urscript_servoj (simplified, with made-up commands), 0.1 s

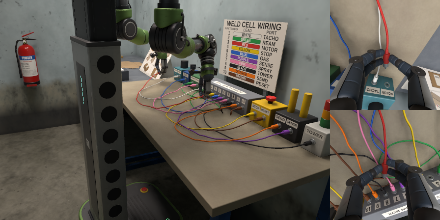R joints -28 -9 97 -22 -113 -43, 350 -110 79, 5 11 -99, 40 91 13, 7, tips 0 -13 144, 12 11 145, -12 11 146. L joints 18 -3 90 -39 -80 -98, 413 400 79, -1 0 -100, -9 100 0, 8, tips 0 16 144, 12 -9 146, -12 -9 145. Torso joints 813. Base. Camera -392 -954 436, 49 79 -37, 85 -52 2
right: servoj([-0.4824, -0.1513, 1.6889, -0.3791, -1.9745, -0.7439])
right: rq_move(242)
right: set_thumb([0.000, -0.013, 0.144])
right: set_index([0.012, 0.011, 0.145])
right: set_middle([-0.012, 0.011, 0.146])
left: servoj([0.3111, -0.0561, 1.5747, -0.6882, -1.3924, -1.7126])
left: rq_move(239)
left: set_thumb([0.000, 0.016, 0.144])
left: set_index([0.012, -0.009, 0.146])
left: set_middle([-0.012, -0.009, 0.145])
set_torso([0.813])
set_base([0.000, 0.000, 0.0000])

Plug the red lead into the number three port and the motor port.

right: servoj([-0.6006, 0.0197, 1.5151, -0.4167, -1.9771, -0.7902])
right: rq_move(255)
right: set_thumb([0.000, 0.013, 0.130])
right: set_index([0.012, -0.011, 0.134])
right: set_middle([-0.012, -0.012, 0.134])
left: servoj([0.3492, 0.0437, 1.4714, -0.6615, -1.2673, -1.8554])
left: rq_move(255)
left: set_thumb([0.000, -0.011, 0.130])
left: set_index([0.012, 0.013, 0.135])
left: set_middle([-0.012, 0.012, 0.134])
set_base([0.000, 0.000, 0.0004])
